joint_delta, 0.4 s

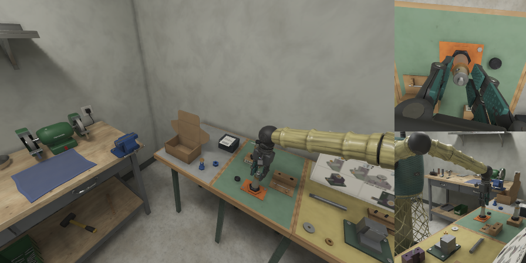R joints 105 9 64 85 -71 -69 -98, 770 139 124, 0 0 -100, 22 98 0, 35. Torso joints 732. Camera 123 53 723, 69 51 -52, 59 -81 0

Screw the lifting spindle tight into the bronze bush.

R476511536501467473030500
